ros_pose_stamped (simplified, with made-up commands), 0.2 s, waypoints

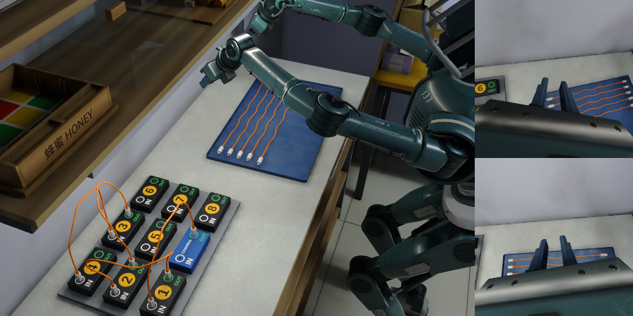R 737 -132 1097, 63 9 -77, 15 -99 1, 24. L 729 149 1098, 60 -23 -77, -36 -93 0, 24. Base. Camera 159 1280 1882, 29 -70 -65, -92 -39 0
right_pose: {position: {x: 0.7368, y: -0.1319, z: 1.0968}, orientation: {x: -0.938, y: -0.073, z: -0.338, w: 0.021}}
right_gripper: {position: 0.0242}
left_pose: {position: {x: 0.7287, y: 0.1495, z: 1.0980}, orientation: {x: 0.924, y: -0.170, z: 0.335, w: 0.063}}
left_gripper: {position: 0.0236}
base: {forward: 0.0000, left: 0.0000, turn_left: 0.000}

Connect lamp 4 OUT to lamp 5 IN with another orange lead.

right_pose: {position: {x: 0.7361, y: -0.1316, z: 1.0975}, orientation: {x: -0.938, y: -0.073, z: -0.339, w: 0.021}}
left_pose: {position: {x: 0.7283, y: 0.1496, z: 1.0984}, orientation: {x: 0.924, y: -0.170, z: 0.335, w: 0.063}}
base: {forward: -0.0003, left: -0.0084, turn_left: 0.000}
